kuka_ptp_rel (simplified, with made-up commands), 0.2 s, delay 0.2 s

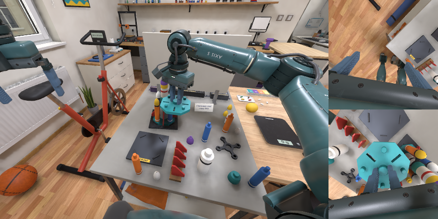R joints 97 40 -84 90 -85 101 -70, 500 -198 215, 1 -1 -100, 86 51 0, 23. L joints 120 39 -97 84 -68 104 -134, 486 218 324, 0 0 -100, 0 -100 0, 110. Torso joints 335. Base. Camera 112 -26 495, 75 -24 -62, -30 -95 0

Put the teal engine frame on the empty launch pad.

R: PTP_REL {A1 -3.43, A2 -4.42, A3 -2.09, A4 1.42, A5 -3.01, A6 -3.85, A7 5.76}
R: GRIP(0.0)
L: PTP_REL {A1 -0.19, A2 0.14, A3 -0.08, A4 0.33, A5 -0.12, A6 -0.27, A7 0.12}
SET_torso({t1 2.4})
